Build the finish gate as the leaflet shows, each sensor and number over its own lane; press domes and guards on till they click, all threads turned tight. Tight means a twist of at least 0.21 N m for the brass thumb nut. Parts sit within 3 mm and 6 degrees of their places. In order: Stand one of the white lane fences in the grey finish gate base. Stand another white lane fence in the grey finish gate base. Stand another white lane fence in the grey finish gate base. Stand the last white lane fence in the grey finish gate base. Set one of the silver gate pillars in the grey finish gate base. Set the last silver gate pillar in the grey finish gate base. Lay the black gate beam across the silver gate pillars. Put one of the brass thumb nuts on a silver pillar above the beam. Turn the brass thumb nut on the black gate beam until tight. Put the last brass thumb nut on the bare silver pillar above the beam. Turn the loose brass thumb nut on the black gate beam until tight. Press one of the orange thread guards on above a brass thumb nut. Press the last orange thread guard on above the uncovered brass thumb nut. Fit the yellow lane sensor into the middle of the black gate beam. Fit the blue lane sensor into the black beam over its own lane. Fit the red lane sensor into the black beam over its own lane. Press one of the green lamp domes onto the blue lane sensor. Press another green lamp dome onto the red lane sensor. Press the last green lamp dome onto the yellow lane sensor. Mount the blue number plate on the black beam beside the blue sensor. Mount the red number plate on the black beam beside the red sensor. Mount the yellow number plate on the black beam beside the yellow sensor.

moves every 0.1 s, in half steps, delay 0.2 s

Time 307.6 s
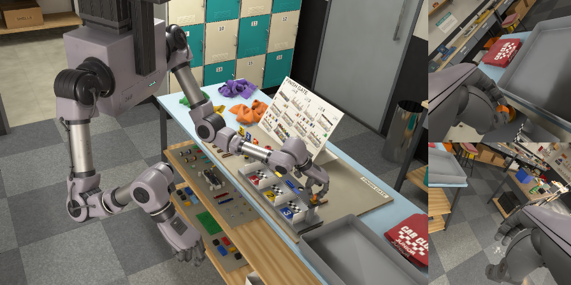C535 R484726438500600500585500448043t515518624i523576625m505576625r489540565l473538559e407726485 L599763541502600498400502503007t515465624i521443624m505444624r488457556l472460551e501715579

Lt505465482i499517492m500515492
L496508501t505464482i499515493
L496498501500500503500t505465483
L497494500
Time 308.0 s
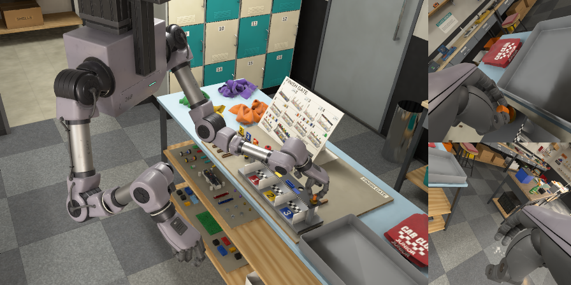C535 R484726438500600500585500448043t515518624i523576625m505576625r489540565l473538559e407726485 L599763541502600498400502503006t515465624i521443624m505444625r488457556l472460551e501715579

L500492500t504469485
L500490500t504470486
Lt504472487i499516493m500516491
Lt503473488i499516494
L502492499t503474488m500515491
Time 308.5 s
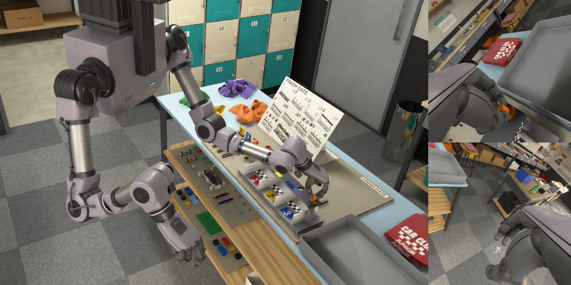C535 R483726438500600500585500448043t515518624i523576625m505576625r489540565l473538559e407726485 L599763541501600499400501503007t515464623i521441625m505443625r488457556l472460551e501715579

Lt503475489
Lt502481493i499512496m500511494
Lt501493498i500504498m500504498
Lt500500499i500499500m500499500
Lt500500499
Lt500500499
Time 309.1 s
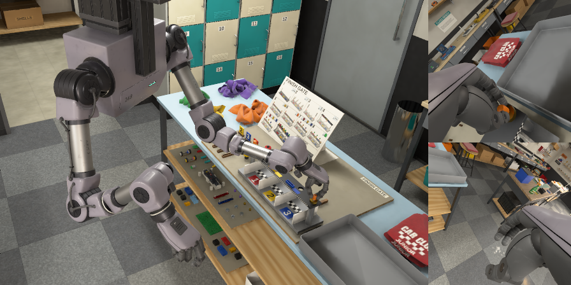C535 R483726438500600500585500448043t515518624i523576625m505576625r489540565l473538559e407726485 L599762541501600499400501503009t515465624i522440625m505442625r488457556l472460551e501715579

Lt500501500i500499500m500499500
Lt500502500i500497500m500497500
Lt500506500i501493499m500492499r500501503l500501502
Lt500508501i501492500m500491500r500501505l500501504
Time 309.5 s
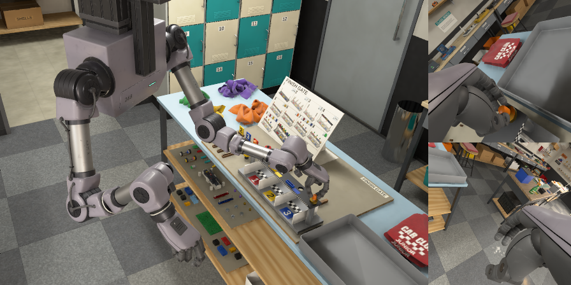C535 R483726438500600500585500448043t515518624i523576625m505576625r489540565l473538559e407726485 L599762541501600498400501503015t515468623i522438625m505439626r488457556l472460551e501715579

Lt500506501i500495500r500501505l500501505
Lr500501506l500501505
Lr500501505l500501504
L500496500r500501504l500501503
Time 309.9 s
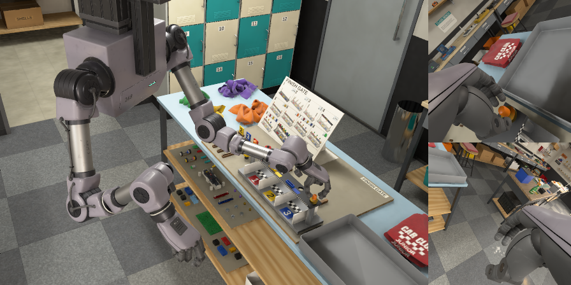C535 R483726438500600500585500448043t515518624i523576625m505576625r489540565l473538559e407726485 L599762541501600498400501503029t515475624i522431625m505431626r489459563l473462557e501715578

L500472500l500501502
L500452500
L500462500
hold
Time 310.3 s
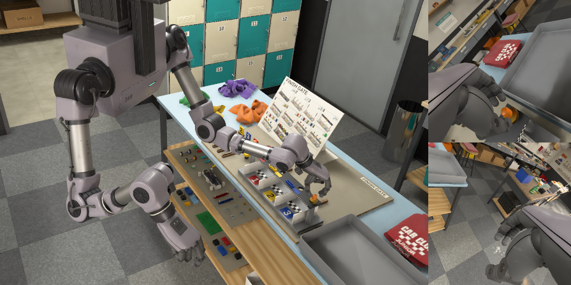C535 R484726438500600500585500448043t515518624i523576625m505576625r489540565l473538559e407726485 L599755541501600498400501503029t515475624i522431625m505431626r489460565l473463559e501715578

L500498500
hold
hold
hold
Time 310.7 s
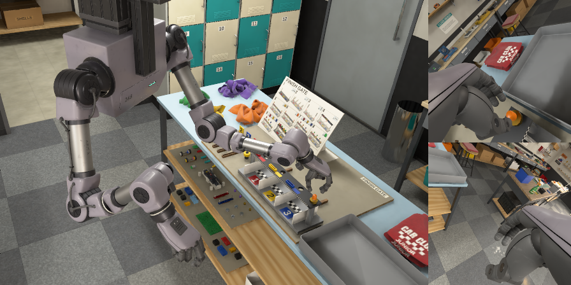C535 R484726438500600500585500448043t515518624i523576625m505576625r489540565l473538559e407726485 L599754541501600498400501503029t515475624i522431625m505431626r489460565l473463559e501714578

L507502533500498500500t500503500i500497500m500497500
L518504567500496500500t500507500i501493500m500493500
L524506593500494500500t500508500i501492500m500492500
L526506601500494500500
L527508608500494500500
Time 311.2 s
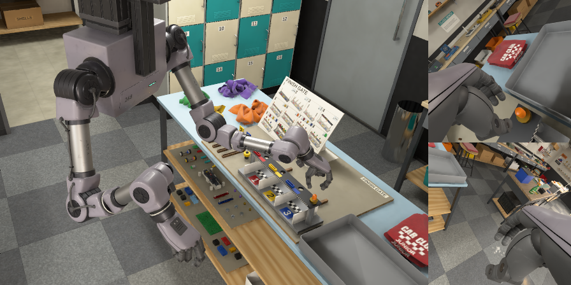C535 R484726438500600500585500448043t515518624i523576625m505576625r489540565l473538559e407726485 L601755550501600498400501501038t515479624i523427625m505427626r489460565l473463559e503717586

L526508610500494500500
L523506612500492500500
L516506613500492500500
L506508614500488500500
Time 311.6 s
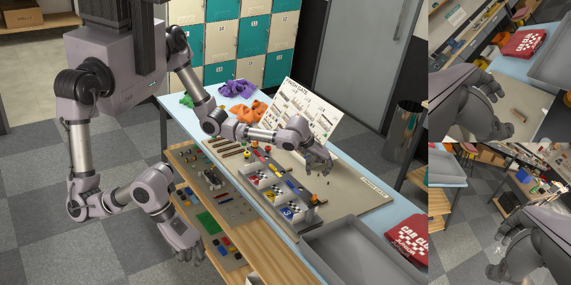C535 R484726438500600500585500448043t515518624i523576625m505576625r489540565l473538559e407726484 L607757576501600498400501495046t515483624i523423625m505423626r489460565l473463559e506720603

L494508613501486502500
L482508613501484502500
L469508608500482500500
L457510606500480500500
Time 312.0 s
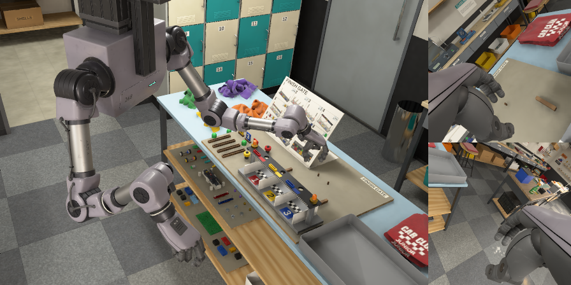C535 R484726438500600500585500448043t515518624i523576625m505576625r489540565l473538559e407726484 L606758601501600499401501486046t515483624i523423625m505423626r489460565l473463559e504721623

L449510600501478502500
L437510596501476502500
L430508587500476500500
L420508579501474502500
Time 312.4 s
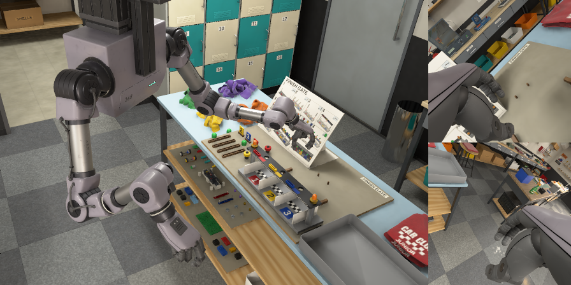C535 R484726438500600500585500448043t515518624i523576625m505576625r489540565l473538559e407726484 L595760623501600499405501470046t515483624i523423625m505423626r489460566l473463559e495719646

L411508571501474502500
L406508562501474502500
L401508556500474503500
L399508555500472503500
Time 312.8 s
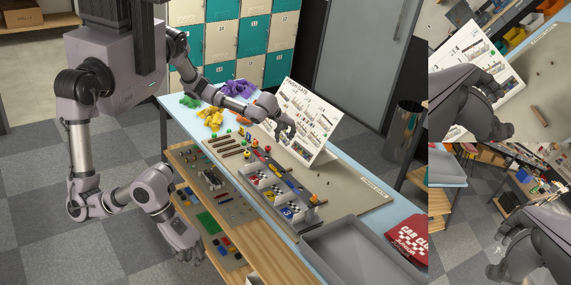C535 R483726438500600500585500448043t515518624i523576625m505576625r489540565l473538559e407726484 L577762638501600500412501452046t515483624i523423625m505423626r489460566l473463559e482711667

L402510552500474503500
L410526549501476502500
L420548542501478502500
L448576526498486501500
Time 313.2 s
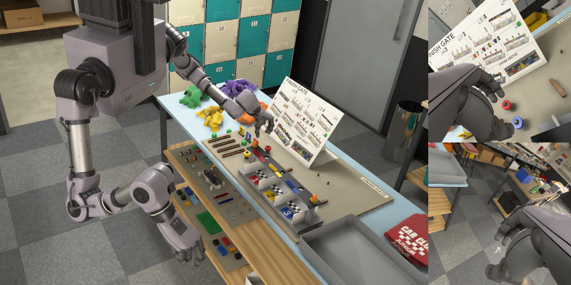C535 R484726438500600500585500448043t515518624i523576625m505576625r489540565l473538559e407726484 L556765649501600500423501436046t515483624i523423625m505423626r489460566l473463559e473697683

L479592513498494501500
L494590502
L497574497
L499542498
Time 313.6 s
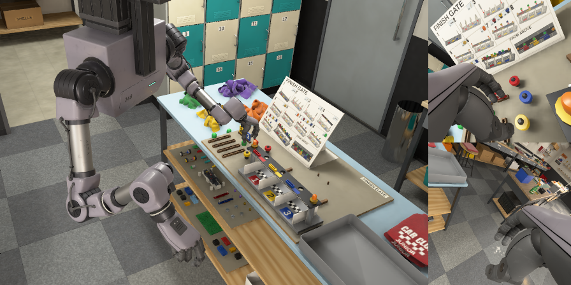C535 R483726438500600500585500448043t515518624i523576625m505576625r489540565l473538559e407726485 L549782653500600499428499431046t515483624i523423625m505423626r489460566l473463559e461709673

hold
L501502502
hold
L502502499
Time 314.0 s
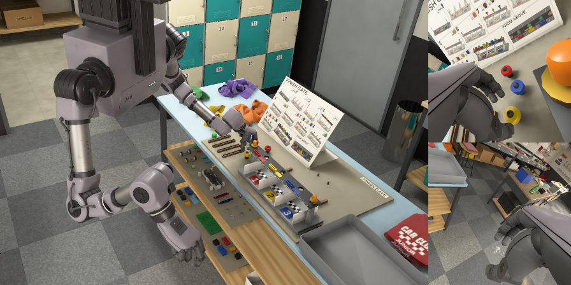C535 R484726438500600500585500448043t515518624i523576625m505576625r489540565l473538559e407726485 L548788653500600500427500431046t515483624i523423625m505423626r489460566l473463559e460712669

L502514499
L500530500
L500538500
L500536500502500499500
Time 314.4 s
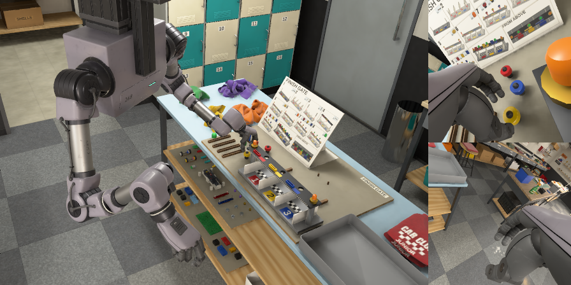C535 R483726438500600500585500448043t515518624i523576625m505576625r489540565l473538559e407726485 L549791652500600500427500431046t515483624i523423625m505423626r489460566l473463559e459714666

L502522499
hold
hold
hold
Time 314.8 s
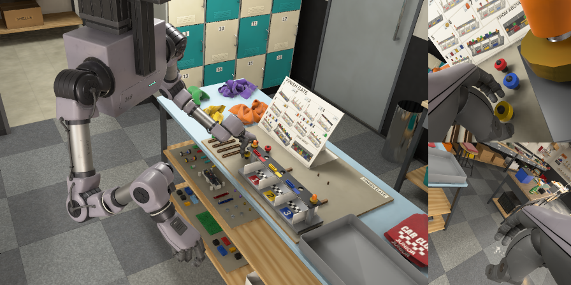C535 R483726438500600500585500448043t515518624i523576625m505576625r489540565l473538559e407726485 L549796652500600500427500431046t515483624i523423625m505423626r489460566l473463559e459717662

Lt500497500i500501500m500502500
Lt500494500i500505500m500506500
Lt500491500i499508500m500509500
Lt500495500i499510500m500506500
Lt500496500i500505500m500506500
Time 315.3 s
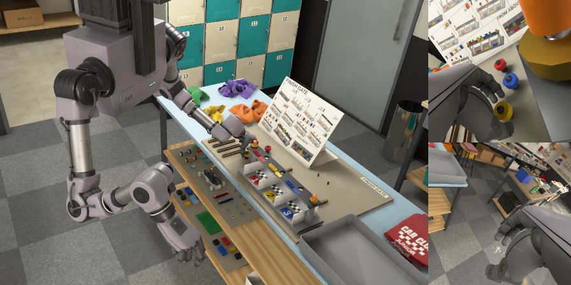C535 R483726438500600500585500448043t515518624i523576625m505576625r489540565l473538559e407726485 L549796652500600500427500431038t515479624i523426625m505427626r489460566l473463559e459717663

Lt500496500i500504500
Lt501492498i500503499m500504498
Lt502476492i499511497m500511495r500500498l500499498
L500496500t504465485i499517494m500517492r500500497l500500497
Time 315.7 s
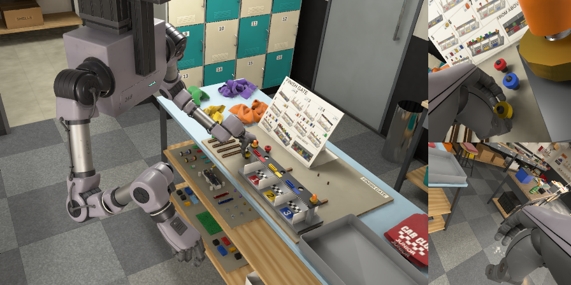C535 R483726438500600500585500448043t515518624i523576625m505576625r489540565l473538559e407726485 L549796652500600500427500431027t515475625i522433625m505433626r489460566l473463559e459717663

L500474500t503469488i499516495m500515494
L500456500t503471489i499517495m500516494r500500497l500500498
L498466501t503473490i499516495r500500497l500500498
Lt503477492i499513496m500513495l500500498
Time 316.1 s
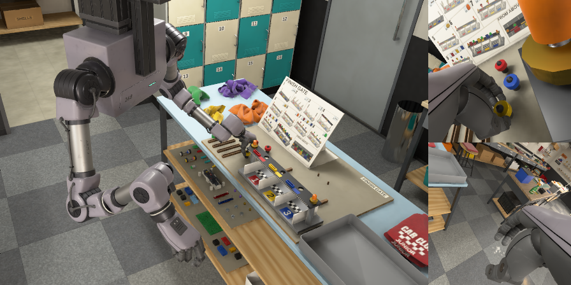C535 R483726438500600500585500448043t515518624i523576625m505576625r489540565l473538559e407726485 L549792652501600500427501431024t514472624i522433625m505433625r489460563l473463556e459715666

Lt503482494i499510497m500510496r500499497l500500498
Lt503486496i499508498m500508497l500499498
L501494502t502489498i500506499m500507498r500499497l500499498
L501466502l500499498
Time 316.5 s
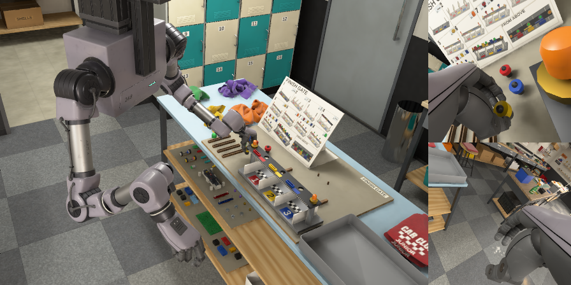C535 R483726438500600500585500448043t515518624i523576625m505576625r489540565l473538559e407726485 L548789652500600500427500431024t514473624i522434625m505433625r488459559l473462554e459714667

L506434500t501487497i499507498r500499498
L525416495l500499499
L548416488t501489497i500506498m500505498r500499499
L580440479i500505499l500499499
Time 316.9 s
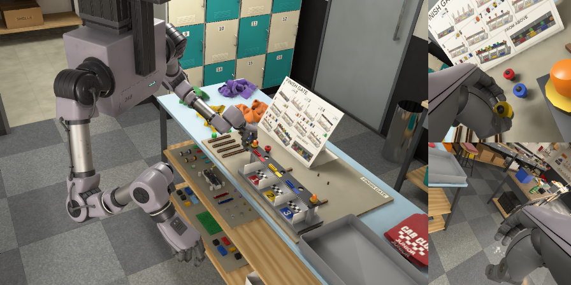C535 R483726438500600500585500448043t515518624i523576625m505576625r489540565l473538559e407726485 L549780652501600500428501431025t515474624i522434625m505434625r488458556l473461552e463707675

L604470474t501487497i500506499m500506498
L617484468t502483495i499508498m500508497
L616486466t502482495i499509497m500509497
L606486454t502483495
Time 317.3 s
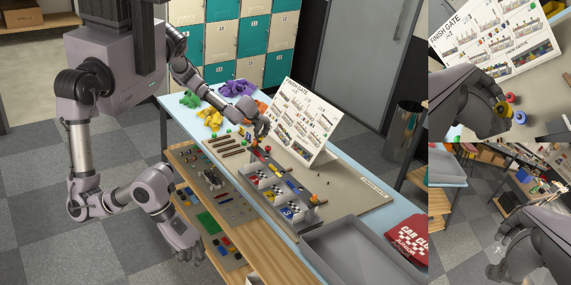C535 R483726438500600500585500448043t515518624i523576625m505576625r489540565l473538559e407726485 L568769648500600500428500431025t515474624i522434625m505434625r488457556l472460551e479712667

L596484436m500508497
L576482414t502482495
L553482396t502481495i499509498m500509497
L521484387t502480494i499510497
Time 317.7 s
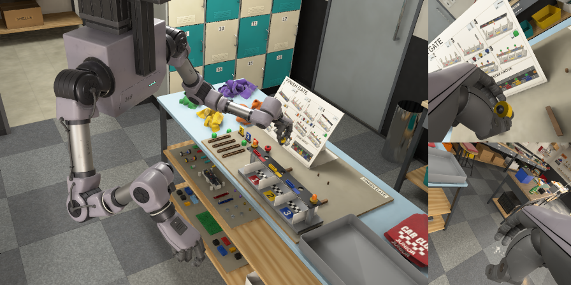C535 R484726438500600500585500448043t515518624i523576625m505576625r489540565l473538559e407726485 L590766637500600500428500431025t515473624i522434625m505434625r488457556l472460551e495720643

L496484382
L469486390502500499500t502482495
L451486391i499509498
L440488393
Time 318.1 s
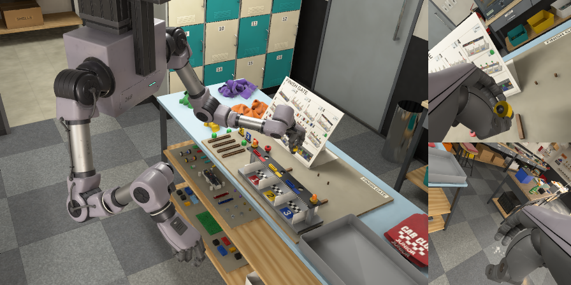C535 R483726438500600500585500448043t515518624i523576625m505576625r489540565l473538559e407726485 L593762613500600500428500431024t515473624i522434625m505434625r488457556l472460551e497725620

L444492401
L455500420500500500500t502484496m500508497
L466508442i499508498
L482508470t502485496
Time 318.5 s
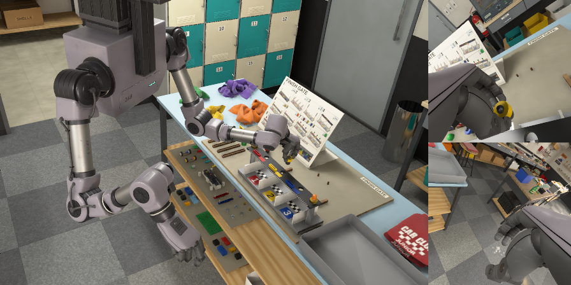C535 R483726438500600500585500448043t515518624i523576625m505576625r489540565l473538559e407726485 L581760591501600501428501431025t515473624i522434625m505434625r488457556l472460551e487728602

Lt502486496m500507497
Li499507498
hold
Lt501484496i499508498
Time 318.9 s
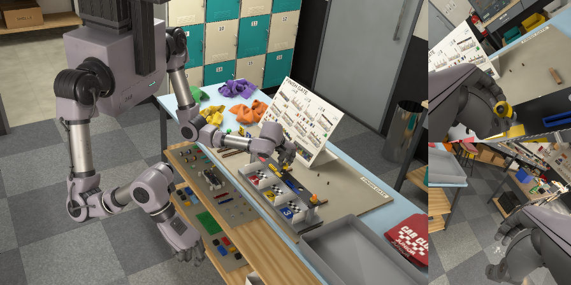C535 R484726438500600500585500448043t515518624i523576625m505576625r489540565l473538559e407726485 L578761585501600501428501431025t515474624i522434625m505434625r488457556l472460551e485728599

L500500500499500498500t502482495i499509497m500508497
L500504500
L497506500500500497500
L496506501t502481495m500509497
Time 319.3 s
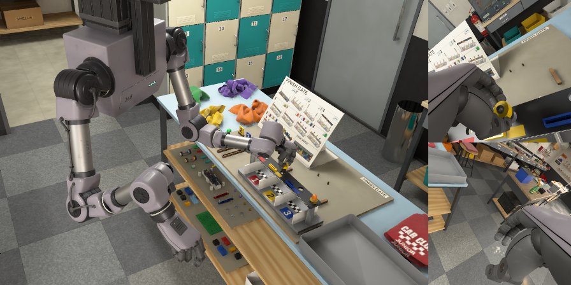C535 R483726438500600500585500448043t515518624i523576625m505576625r489540565l473538559e407726485 L578761585502600500428501431025t515474624i522434625m505434625r488457556l472460551e485728599

L497506500500500497500t502480494i499510497
L500506500499500496500t502479494m500510497
L500510500t502480494
L500512500
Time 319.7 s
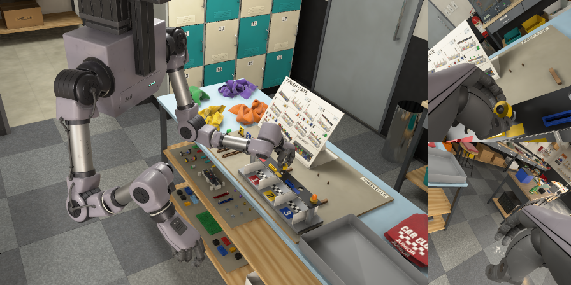C535 R484726438500600500585500448043t515518624i523576625m505576625r489540565l473538559e407726485 L578762585504600500428503431024t515473624i522434625m505434625r488457556l472460551e483729599

hold
Lt502482495i499509498m500509497
hold
hold
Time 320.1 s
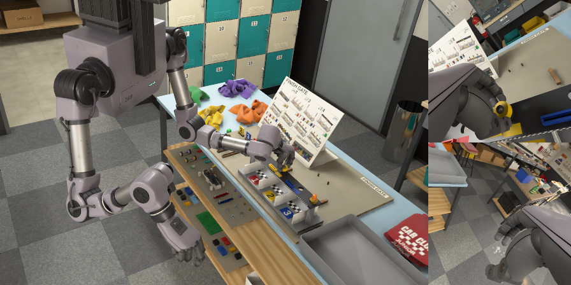C535 R483726438500600500585500448043t515518624i523576625m505576625r489540565l473538559e407726485 L578764585504600500428503431025t514473624i522434625m505434625r488457556l472460551e483729599

L500516500t502484496i499508498m500508497
L500528500t502485496
L498522501m500507497
Lt502486496i499507498
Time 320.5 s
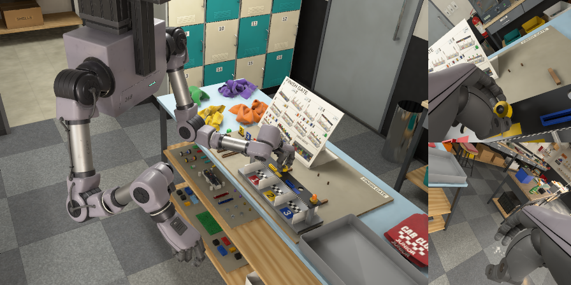C535 R483726438500600500585500448043t515518624i523576625m505576625r489540565l473538559e407726485 L578767585504600500428503431025t515473624i522434625m505434626r488457556l472460551e482729600

hold
hold
L500502500t501493499i500504499m500503499
Lt499500500i500500501m500500501
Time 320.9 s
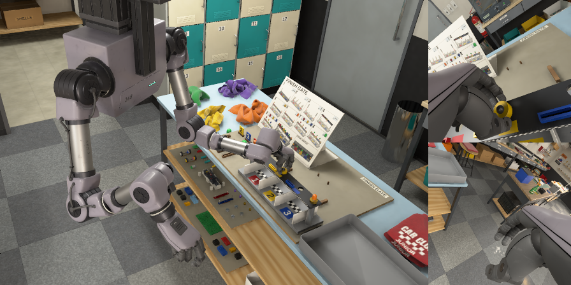C535 R484726438500600500585500448043t515518624i523576625m505576625r489540565l473538559e407726485 L578768585504600500428503431025t515474624i522434625m505434625r488457556l472460551e482729600

Lt500501500i500499500m500499500
hold
Lt500501500i500499499m500499499
Lt500502500
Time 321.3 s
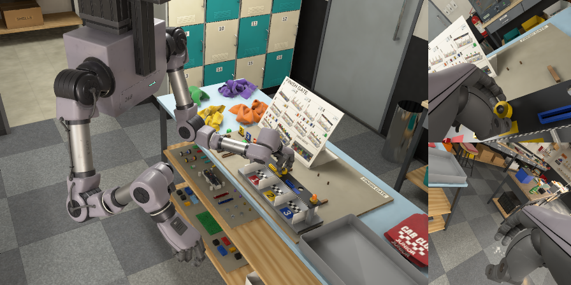C535 R484726438500600500585500448043t515518624i523576625m505576625r489540565l473538559e407726485 L578768585504600500428503431028t515475624i522432626m505432626r488457556l472460551e482729600

Lt500506500i500495500m500495500
Lt500511500i501491500m500490500r500502505l500501504
Lt501513500m500492500r500503506
Lt501512501r500502508l500501504
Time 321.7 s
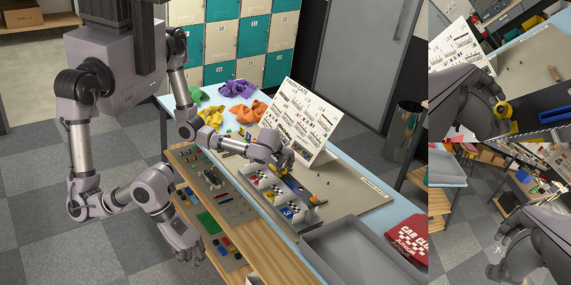C535 R484726438500600500585500448043t515518624i523576625m505576625r489540565l473538559e407726485 L578768586504600500428503431036t514478624i523427625m505427625r488458557l472460551e482729600

Lt502510501l500501505
Lr500500504
L499486498t501503500l500501503
L500454500t500499500
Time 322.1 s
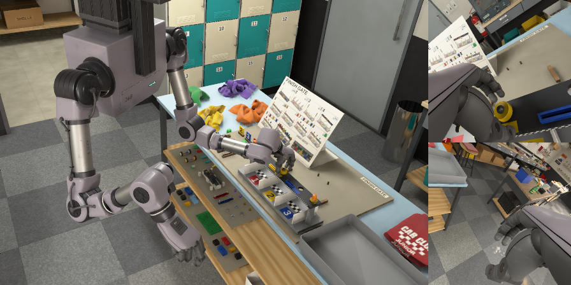C535 R484726438500600500585500448043t515518624i523576625m505576625r489540565l473538559e407726485 L578768585504600500428503431053t516490625i523422625m505422625r489460565l473462558e482729600

L510444521500504500500t499494500l500500501
L523470554501510502500t499494500
L532502586501516502500
L536526603501520502500t500498500
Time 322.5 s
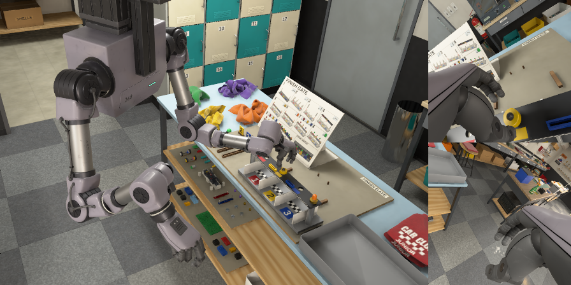C535 R483726438500600500585500448043t515518624i523576625m505576625r489540565l473538559e407726485 L581760593504600500424503435048t515485624i523422625m505422625r489460566l473462559e485729604

L529538607500522500500
L517544612498524501500
L501544612498524501500
L485544608501522502500
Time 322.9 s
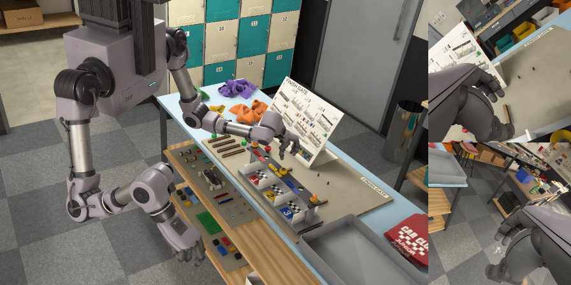C535 R483726438500600500585500448043t515518624i523576625m505576625r489540565l473538559e407726484 L586767613502600500415502447047t515484624i523422625m505422625r489460566l473462559e487727631

L465546604501522502500
L450546601498524501500
L437544596498524501500
L428540585500522500500
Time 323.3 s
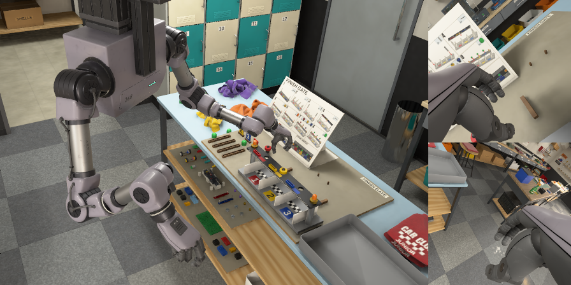C535 R483726438500600500585500448043t515518624i523576625m505576625r489540565l473538559e407726484 L577778639501600500407501465047t515484624i523422625m505422625r489460566l473462559e480718658

L431540570500518500500
L445542555498512501500
L468532533498508501500
L486516515
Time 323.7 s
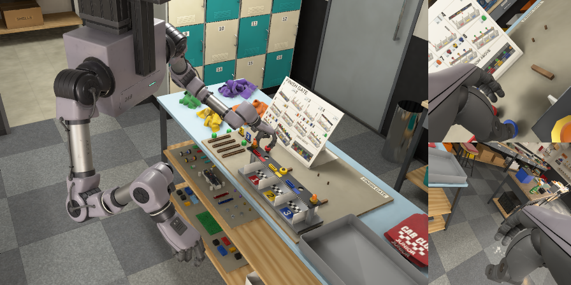C535 R483726438500600500585500448043t515518624i523576625m505576625r489540565l473538559e407726484 L565786652500600500403500475047t515484624i523422625m505422625r489460566l473462559e470707675

hold
hold
hold
L502516499
L502532499
